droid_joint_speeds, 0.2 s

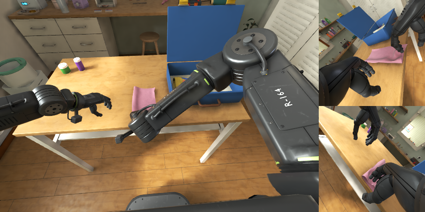R joints 100 7 -121 120 40 -70 116, 409 66 52, 4 4 -100, 96 27 5, 40, tips 12 13 105, 18 66 106, 4 66 105, -10 66 102, -23 68 92. L joints 89 71 -105 121 70 -34 17, 477 200 88, 7 -9 -99, -75 65 -11, 33, tips 13 -17 104, 18 -62 105, 3 -63 106, -11 -63 103, -23 -64 92. Torso joints 676. Base. Camera 129 -4 540, 62 -5 -79, -8 -100 0

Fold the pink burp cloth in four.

[-0.01, 0.19, -0.11, 0.11, -0.32, 0.03, 0.03, 0.49, 0.000, 0.000, 0.000, 0.000, 0.000, 0.000, 0.000, 0.000, 0.000, 0.000, 0.000, 0.000, 0.000, 0.005, 0.000, -0.29, -0.13, 0.15, 0.22, -0.96, -0.09, 1.06, 0.55, -0.003, 0.007, 0.000, 0.000, -0.005, 0.000, 0.000, -0.005, 0.000, 0.000, -0.005, 0.000, 0.000, -0.005, 0.000, 0.000, 0.000, 0.000, 0.00]
